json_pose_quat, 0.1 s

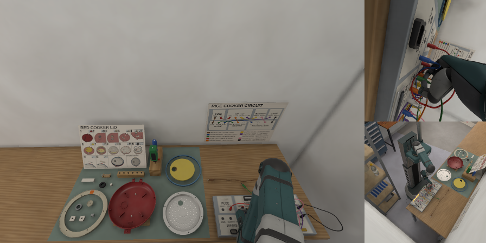R 392 -139 56, 45 -75 -48, 86 52 0, 0, tips 17 35 107, 19 55 110, 7 45 63. Base. Camera 23 182 998, 74 8 -66, 10 -99 0
{"arm": {"position": [0.392, -0.139, 0.056], "rotation": [0.446, 0.422, 0.748, -0.253], "gripper": 0.000, "thumb": [0.017, 0.035, 0.107], "index": [0.019, 0.055, 0.110], "middle": [0.007, 0.045, 0.063]}, "base": [0.000, 0.000, 0.000]}

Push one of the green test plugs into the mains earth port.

{"arm": {"thumb": [0.020, 0.056, 0.093], "index": [0.023, 0.034, 0.093]}}
